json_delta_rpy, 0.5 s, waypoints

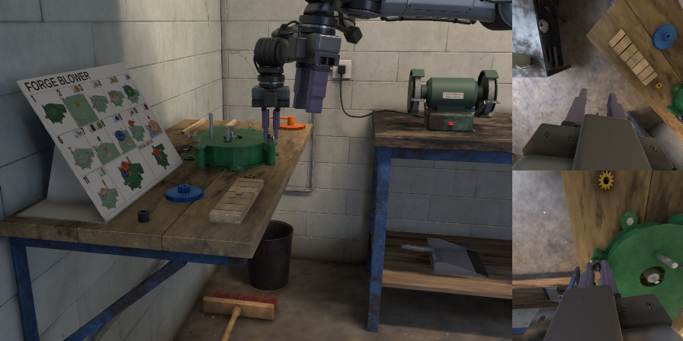R 198 -133 934, 0 0 -100, 92 -39 0, 15. L 260 242 1072, 12 1 -99, 9 -100 0, 39. Base. Camera 621 1071 1217, -29 -91 -29, -95 30 0

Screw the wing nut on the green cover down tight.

{"right": {"position": {"x": 0.3, "y": 0.2, "z": 0.0}, "rotation": {"roll": 0.0, "pitch": 0.0, "yaw": -1.3}, "grip": 0.34}, "left": {"position": {"x": -0.1, "y": -0.1, "z": -0.1}}, "base": {"forward": 0.0, "left": 0.1, "turn_left": 0.0}}
